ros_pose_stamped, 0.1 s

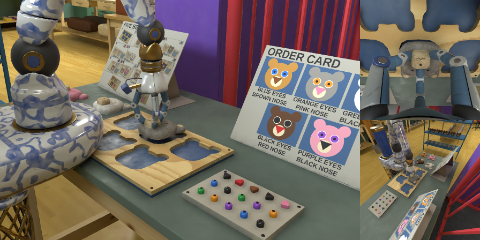R 327 -118 72, 0 0 -100, 49 87 0, 37, tips 0 -27 146, 25 15 147, -21 12 146. Base. Camera -309 -895 488, 64 67 -38, 72 -69 0
pose: {position: {x: 0.3267, y: -0.1179, z: 0.0718}, orientation: {x: -0.254, y: -0.967, z: 0.001, w: 0.001}}
gripper: {position: 0.0373}
thumb: {thumb_x: 0.0000, thumb_y: -0.0266, thumb_z: 0.1465}
index: {index_x: 0.0252, index_y: 0.0148, index_z: 0.1466}
middle: {middle_x: -0.0206, middle_y: 0.0123, middle_z: 0.1458}
base: {forward: 0.0000, left: 0.0000, turn_left: 0.000}

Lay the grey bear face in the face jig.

pose: {position: {x: 0.3267, y: -0.1219, z: 0.0683}, orientation: {x: -0.245, y: -0.970, z: -0.007, w: 0.007}}
gripper: {position: 0.0218}
thumb: {thumb_x: 0.0000, thumb_y: -0.0120, thumb_z: 0.1411}
index: {index_x: 0.0060, index_y: 0.0013, index_z: 0.1375}
middle: {middle_x: -0.0045, middle_y: 0.0051, middle_z: 0.1386}
